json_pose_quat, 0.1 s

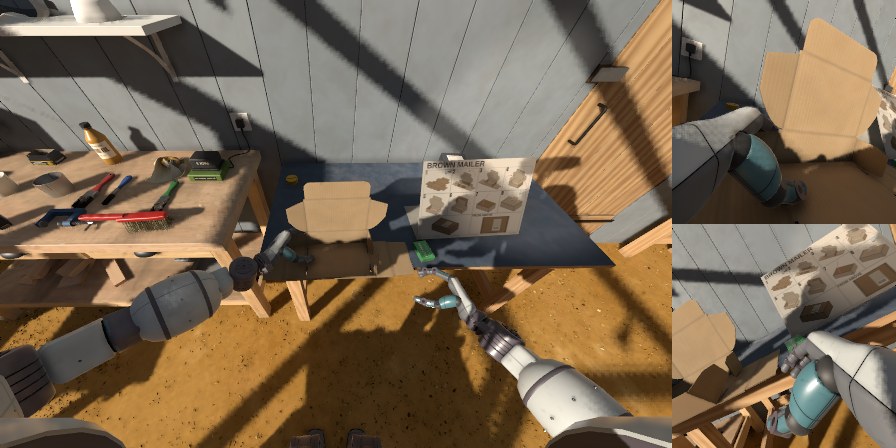R 495 -297 789, 37 83 -41, 93 -33 18, 73, tips 21 11 153, 30 105 155, 6 105 154. L 635 103 823, 23 -78 -59, -95 -4 -31, 68, tips 34 -19 153, 30 -110 154, 6 -104 154. Base. Head 0 49. Camera 142 0 1516, 66 0 -75, 0 -100 0
{"right": {"position": [0.495, -0.297, 0.789], "rotation": [0.250, -0.657, -0.523, -0.482], "gripper": 0.073, "thumb": [0.021, 0.011, 0.153], "index": [0.030, 0.105, 0.155], "middle": [0.006, 0.105, 0.154]}, "left": {"position": [0.635, 0.103, 0.823], "rotation": [0.196, 0.594, -0.665, 0.409], "gripper": 0.068, "thumb": [0.034, -0.019, 0.153], "index": [0.030, -0.110, 0.154], "middle": [0.006, -0.104, 0.154]}, "base": [0.000, 0.000, 0.000], "head": [-0.001, 0.849]}

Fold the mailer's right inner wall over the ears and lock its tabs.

{"right": {"position": [0.502, -0.276, 0.776], "rotation": [0.249, -0.659, -0.522, -0.481], "gripper": 0.074}, "left": {"position": [0.634, 0.101, 0.813], "rotation": [0.186, 0.592, -0.668, 0.410], "gripper": 0.075, "thumb": [0.021, -0.011, 0.153], "index": [0.030, -0.108, 0.155], "middle": [0.006, -0.105, 0.154]}, "head": [0.001, 0.848]}
